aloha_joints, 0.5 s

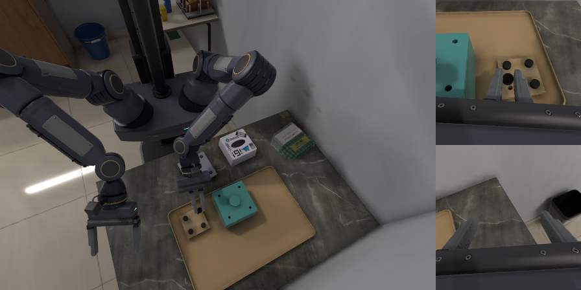R joints 16 32 27 112 60 -45 111, 597 -239 169, 79 -23 -57, -28 -96 0, 99. L joints -8 56 23 116 43 -59 130, 540 8 65, 82 -7 -57, -8 -100 0, 16. Torso joints 435. Base. Camera 728 -28 818, -47 21 -86, 33 94 5
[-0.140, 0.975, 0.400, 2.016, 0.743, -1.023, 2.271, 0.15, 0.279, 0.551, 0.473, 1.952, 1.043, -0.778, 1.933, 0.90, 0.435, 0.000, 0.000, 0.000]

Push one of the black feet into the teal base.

[0.046, 0.678, 0.391, 2.056, 0.765, -0.734, 2.125, 0.00, 0.279, 0.551, 0.473, 1.951, 1.044, -0.778, 1.933, 0.90, 0.435, 0.000, 0.000, 0.000]
